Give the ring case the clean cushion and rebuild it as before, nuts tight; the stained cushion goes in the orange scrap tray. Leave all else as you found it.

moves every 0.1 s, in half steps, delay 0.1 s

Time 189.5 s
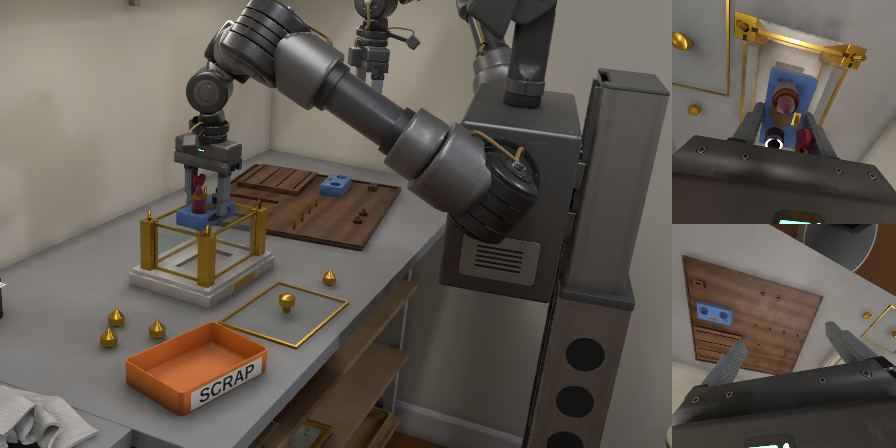C519 R519581664500600500523500403110e570508703 L448612585500600500410500543053e477528529

L508470434500504500500
L510488422500506500500
L510496416500506498500
L512498406500506498500
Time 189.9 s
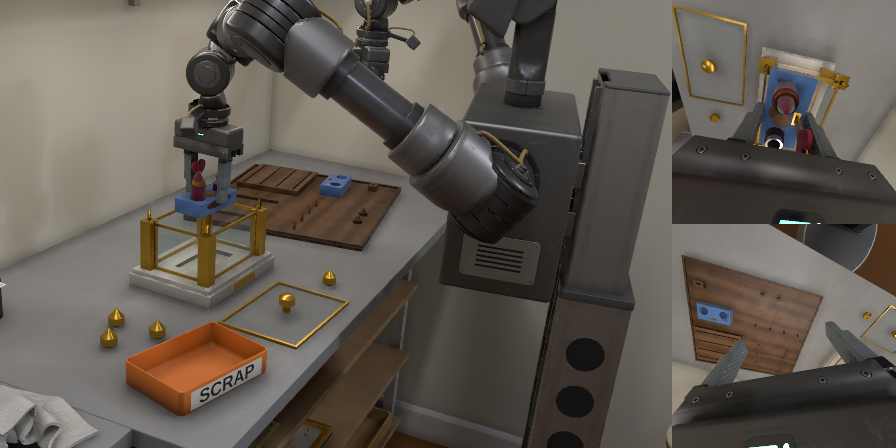C519 R519581664500600500523500403110e570509703 L450607573499600500411499546053e478524518

L515498395498508500500
L516500387498508500500e521494397
L518506385500508500500e525500396
L516518387500508500500e525512396
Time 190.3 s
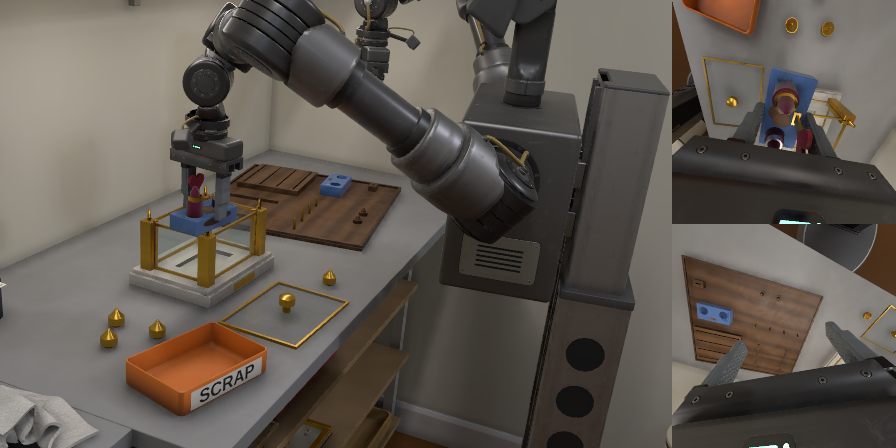C519 R519581664500600499523499403110e570508703 L452606551500600500414500550053e481523496

L516534389500508500500e524524402
L515548395498508498500
L514556400498506498500
L512560402500506500500
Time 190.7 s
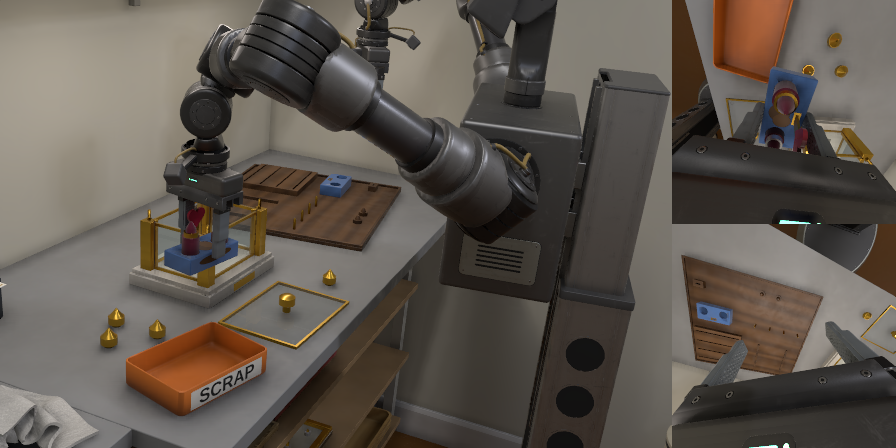C519 R519581664500600500523500403110e570508703 L456615524500600500417500556053e486531470

L512558406500508500500
L514552416498506500500
L511542430498504500500e526532448
L506530449500504500500e522522463
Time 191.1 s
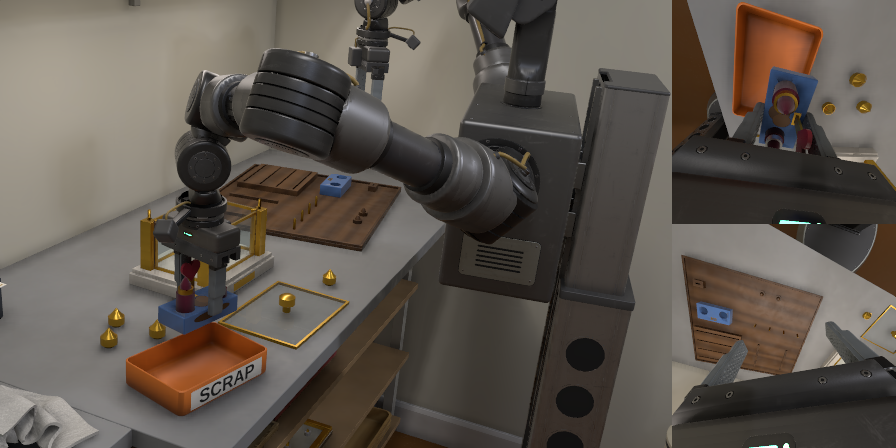C519 R519581664500600500523500403110e570508703 L458626506500600500420500560053e490539458

L504520467
L502510484
L501502494
hold
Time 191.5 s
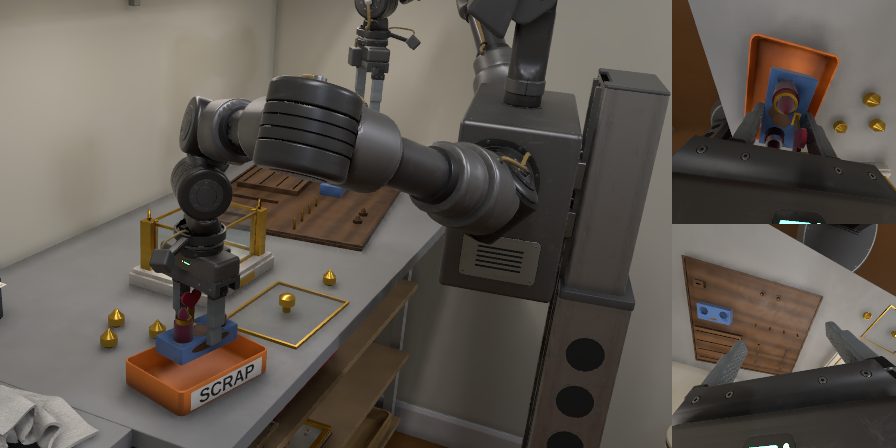C519 R519581664500600500523500403110e570508703 L459631498500600501421500561053e494543452

hold
hold
hold
L502522502500504502500
L504544501
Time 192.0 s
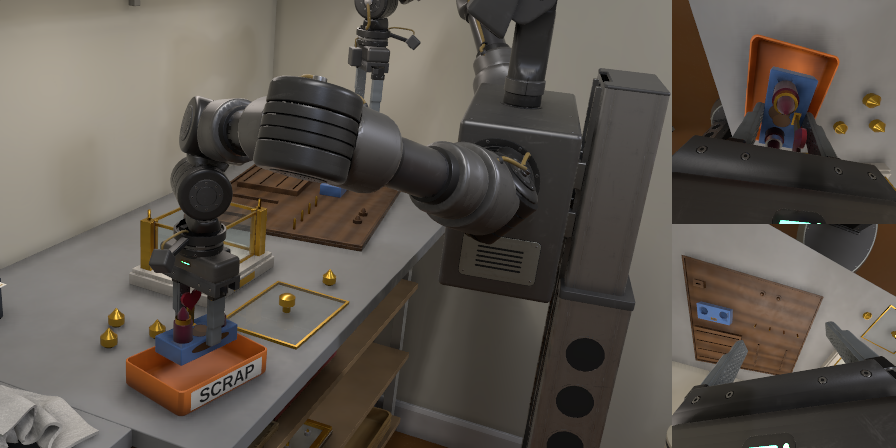C519 R519581664500600500523500403110e570508703 L459631498500600500421500561053e494543452

L504548499500502500500
L502542500
L500532502e490526499
L500520502e494524497
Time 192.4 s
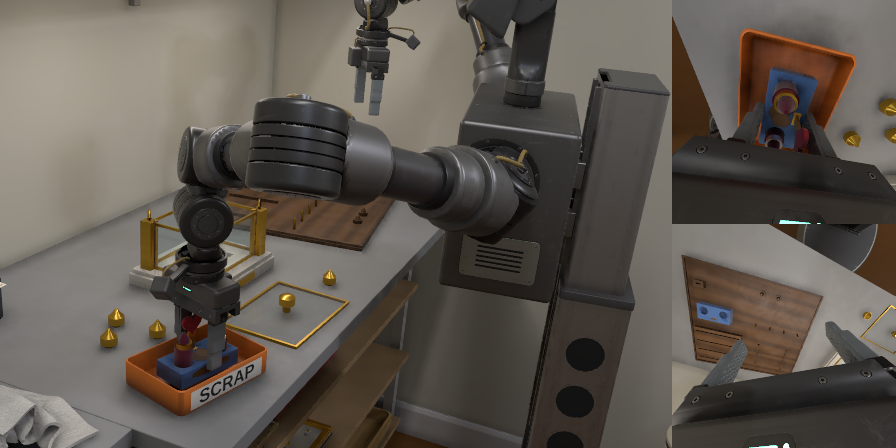C519 R519581664500600500523500403110e570508703 L460641498500600500422500563053e491548452

L502510500
hold
hold
hold
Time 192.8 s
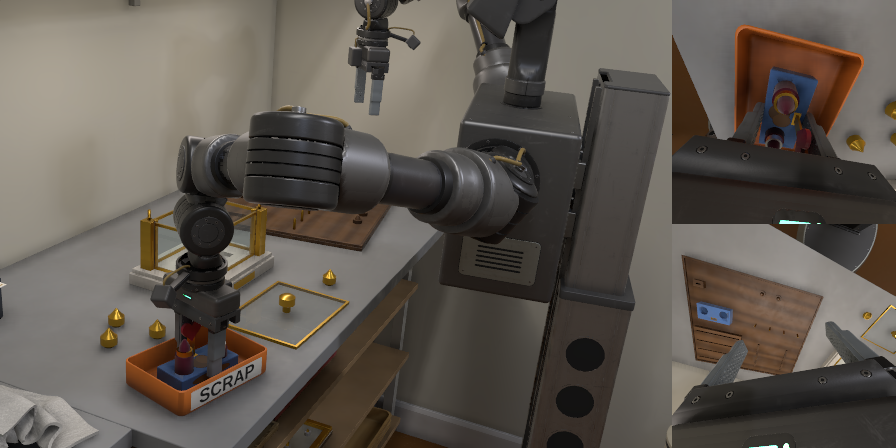C519 R519581664500600500523500403110e570509703 L460643499500600500422500563053e490551451

hold
L500500500500502500512
hold
hold
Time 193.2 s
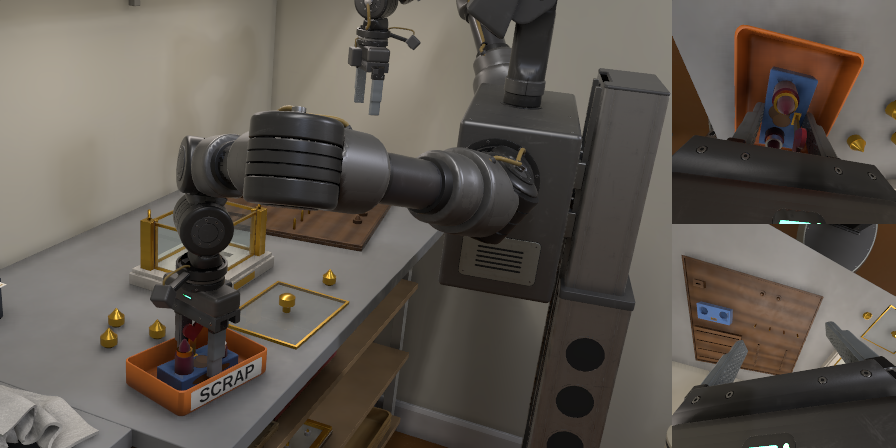C519 R519581664500600500523500403110e570509703 L460643499500600500423500563053e490551451

hold
hold
hold
hold
hold
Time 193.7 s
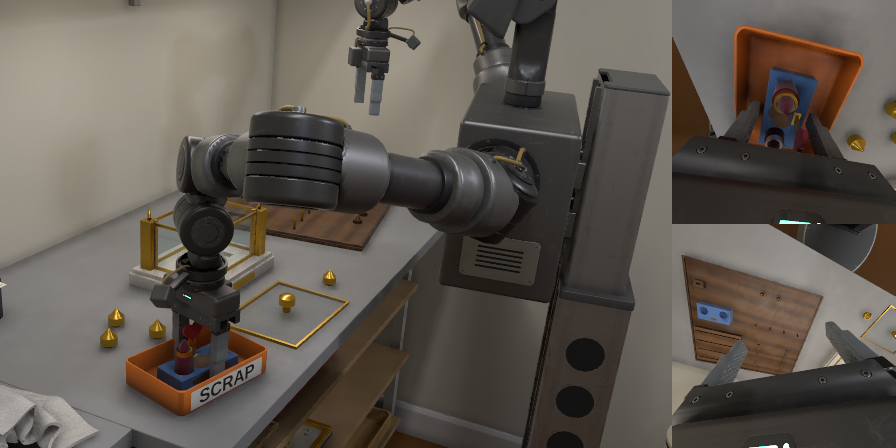C519 R519581664500600500523500403110e570509703 L460643498500600500423500563065e490551451

L500496500
L500474500
L500452500
L502440500
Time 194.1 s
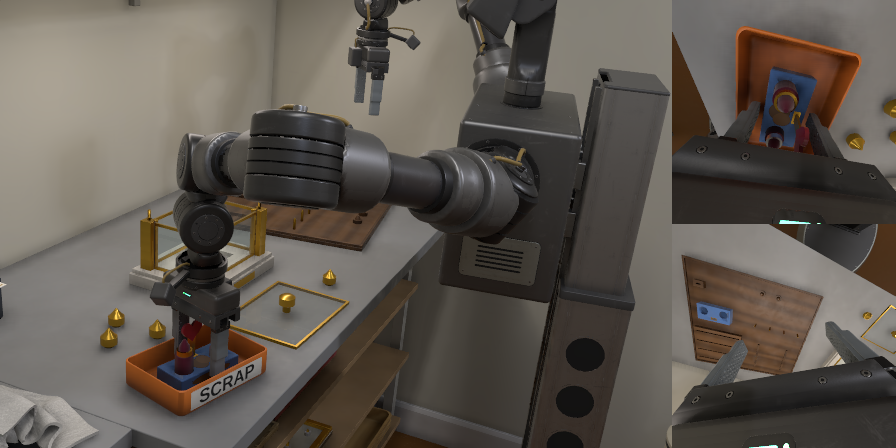C519 R519581664500600500523500403110e570509703 L460640498500600500423500563065e492549451

L500438502498498500500
L495440507498494500500
L490448515500490500500
L480464531500478500500
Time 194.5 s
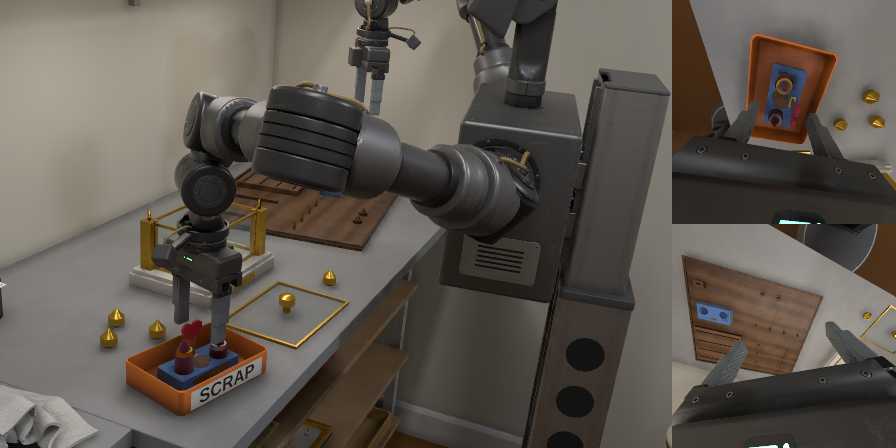C519 R519581664500600500523500403110e570509703 L459627499499600500421500561065e494543452

L469478544500468500500e472474546
L464486553500464498500e466476553
L463486555500462500500e467482555
L458482564500456500500e464484563
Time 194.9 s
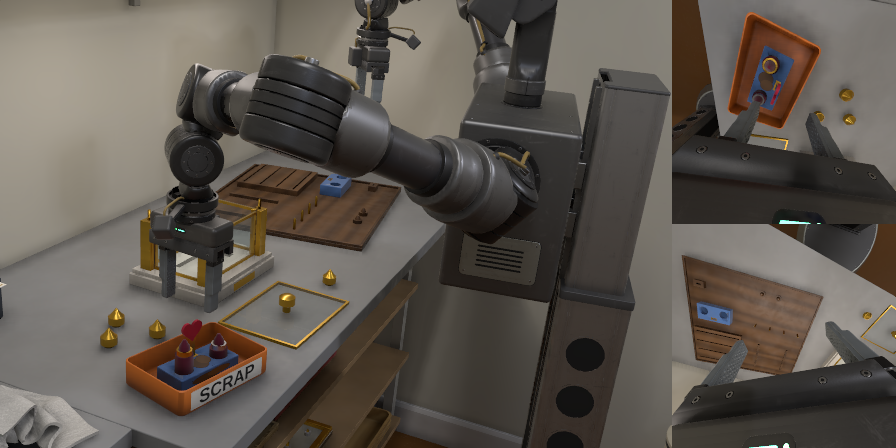C519 R519581664500600500523500403110e569508703 L454622508500600500410500544065e489539460

L452480571502450500500e463480573
L451480575502448500500e468470585
L449480577500446500500e471474588
L447478577500446502500
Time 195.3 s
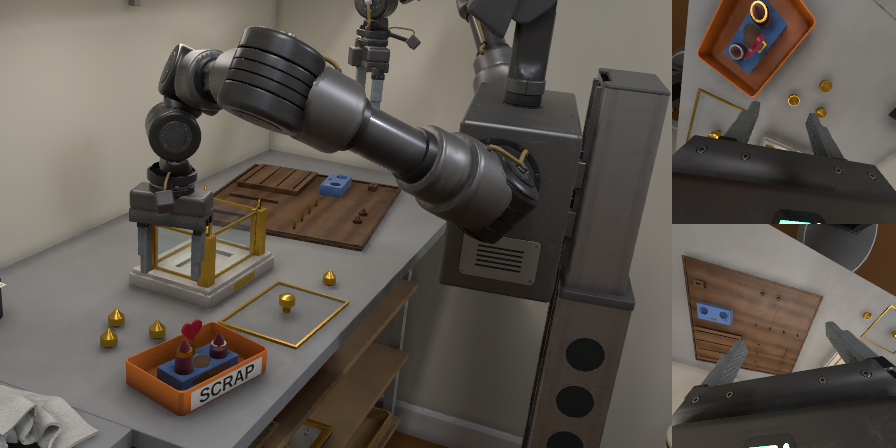C519 R519581664500600500523500403110e569508703 L444618523500600500400500510065e481534476

L447478579500444502500
L447478577500444500500e478492596
L449480575500446500500e484488601
L447480577500446502500e487498604
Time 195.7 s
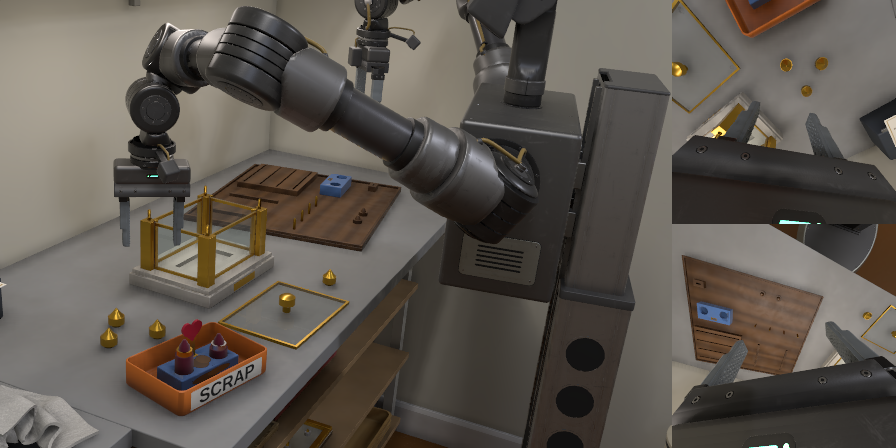C519 R519581664500600500523500403110e569508703 L431613541500600500407500464065e475531502

L451484577500448502500e487510604
L458488566500454500500e496510597
L462490553500462500500e501510589
L473492538500472502500
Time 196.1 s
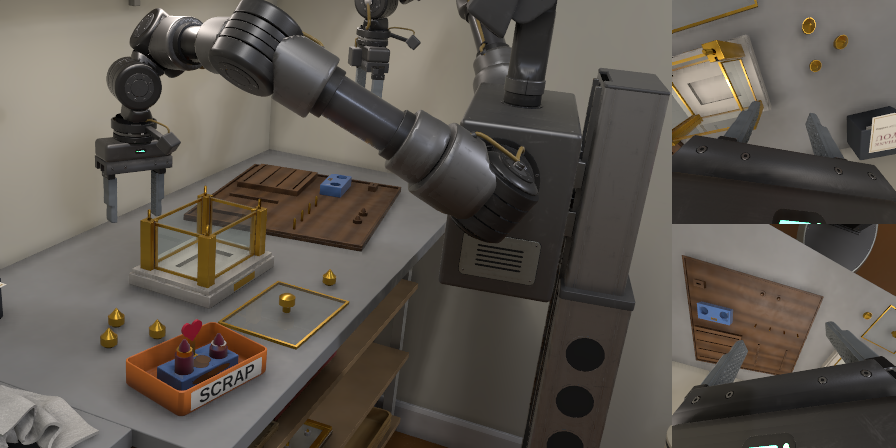C519 R519581664500600500523500403110e570508703 L423610556500600500424500435065e473532519

L481494527500482502500
L489498511500490502500
L496500502
hold
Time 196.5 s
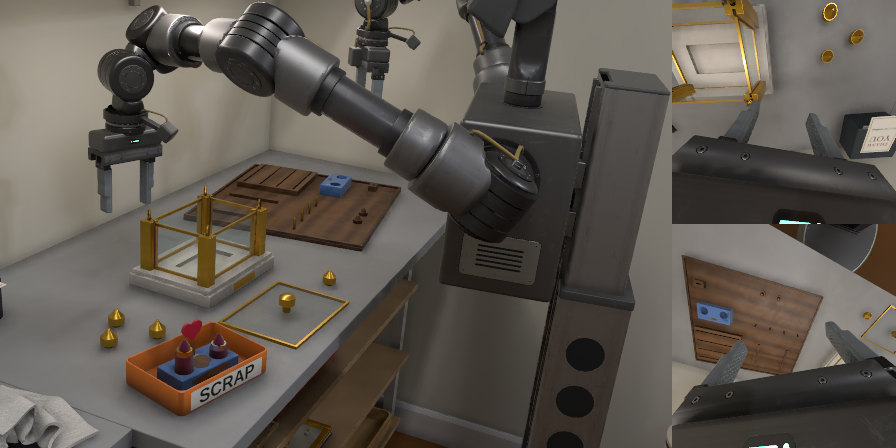C519 R519581664500600500523500403110e569508703 L418609562500600500436499424065e474535530

hold
hold
B500500496
B500500488
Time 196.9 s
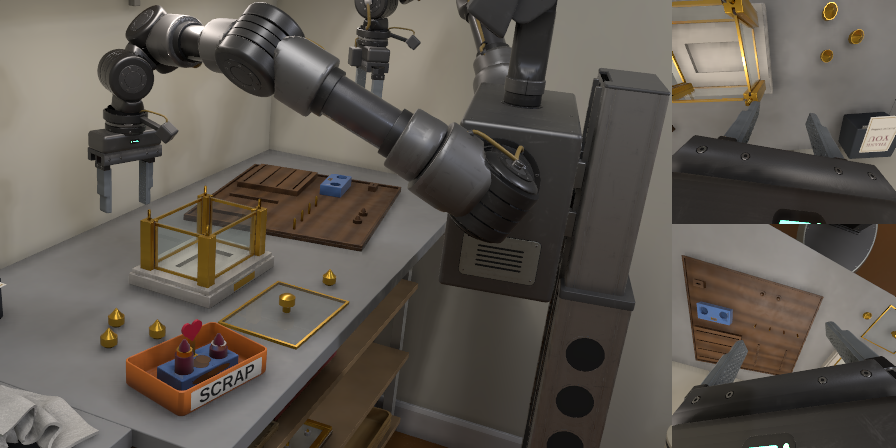C519 R519581664500600500523500403110e570508703 L418609562499600500435499424065e473535531

B500500478
L503500504 B500500469
R503500504 B500500461
L501498504 B500500453
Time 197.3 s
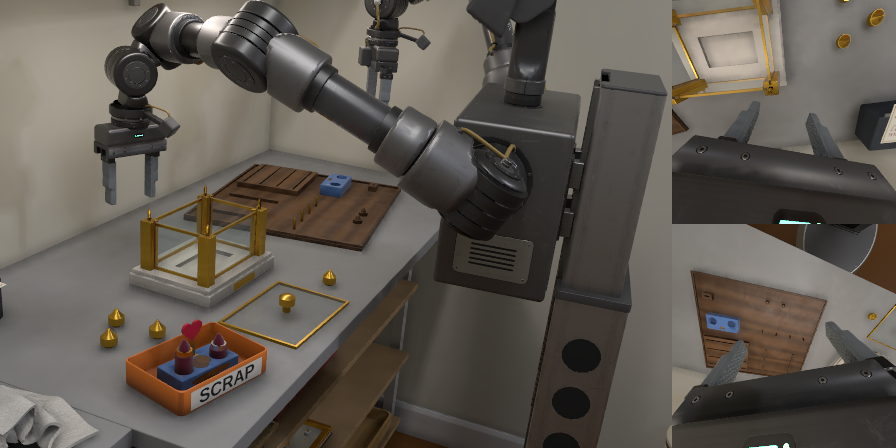C519 R527581670500600500514500401110e581508705 L418609578499600500429499430065e470535541

B500500446
B500500439
R502500501 B500500435
L501500502 B500500429
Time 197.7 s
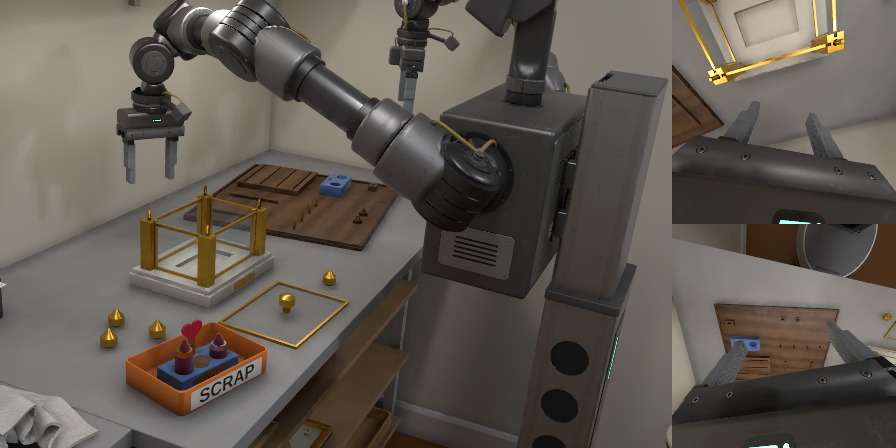C519 R546581680500600500497500400110e605508704 L422609608499600500417499444065e467535563

B500500424
B500500422
B500500419
B500500418
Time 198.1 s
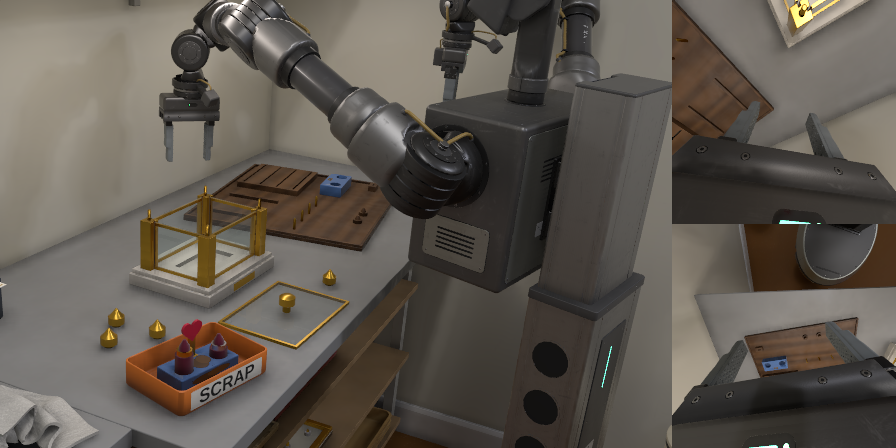C519 R572581687500600500473500404110e636509697 L435609647499600500406499465065e468535593

B500500418
B500500418
B500500419
B500500421
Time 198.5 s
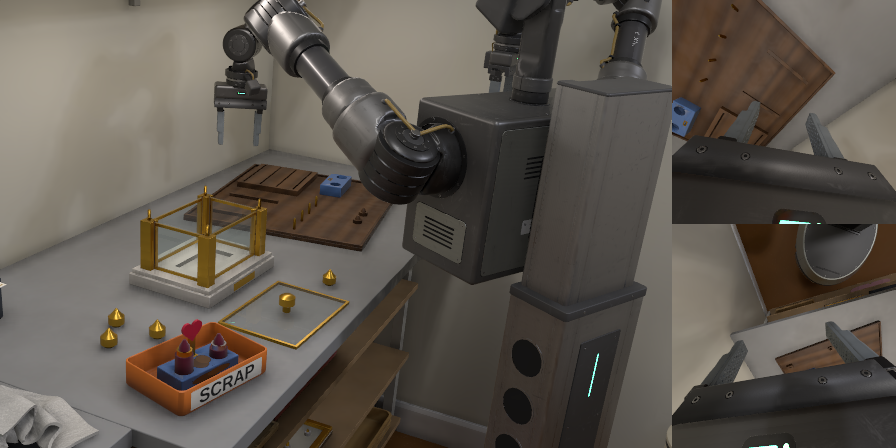C519 R601581688500600500450500413110e665509682 L458609683499600500401499489065e477535622

B500500427
B500500432
B500500437
B500500442
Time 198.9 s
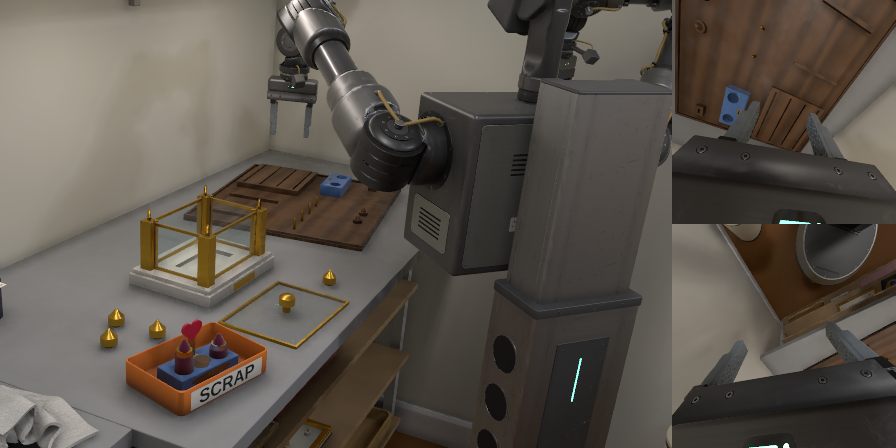C519 R623581684499600500435500424110e682509668 L481609706499600500400499507065e487535640

L499500497 B500500451
B500500458
B500500466
B500500474
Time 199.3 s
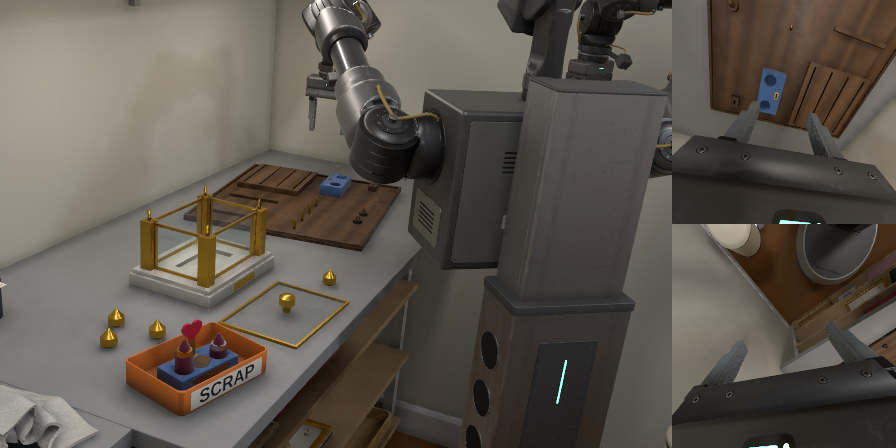C519 R639581678499600500425500434110e696509653 L501609720499600500402499522065e498535655

L498500499 B500500483
R496500501 L496500499 B500500492
hold
hold
